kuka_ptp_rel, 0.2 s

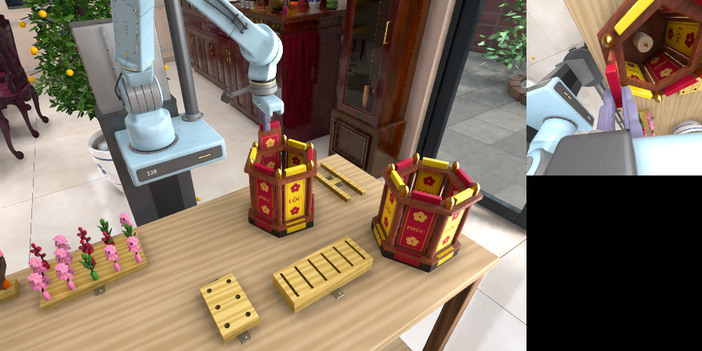R joints 0 26 42 113 -38 58 -45, 432 233 252, -1 0 -100, 99 -13 -1, 10. Torso joints 524. Camera 1103 -141 615, -72 39 -57, 50 87 -4

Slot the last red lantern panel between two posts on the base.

PTP_REL {A1 -1.59, A2 2.40, A3 -1.84, A4 1.80, A5 -1.31, A6 -4.47, A7 3.61}
GRIP(0.0)
